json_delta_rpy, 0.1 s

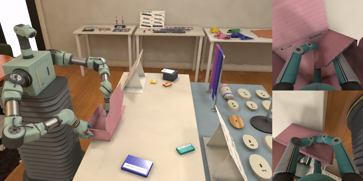R 445 -200 40, 36 37 -86, -85 51 -14, 11, tips 0 -9 142, 5 0 140, -22 12 146. L 536 13 16, 12 -3 -99, 99 9 12, 0, tips 0 5 146, 11 -2 145, -5 -4 145. Base. Camera 896 -1204 942, -13 86 -48, 99 14 -2

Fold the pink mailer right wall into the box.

{"right": {"position": {"x": 0.4, "y": 0.8, "z": -0.2}, "rotation": {"roll": -2.0, "pitch": 0.2, "yaw": -1.0}, "grip": 0.00}}
